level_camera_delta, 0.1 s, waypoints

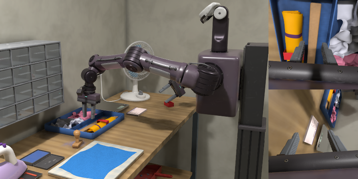R 172 479 1767, -82 50 -27, -48 -87 -15, 66. L -237 509 1508, -5 100 1, -89 -5 46, 38. Base. Camera 1405, 0 24 97, 100 1 0

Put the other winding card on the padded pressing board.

R501501500 L498500502500500500500 B500500500
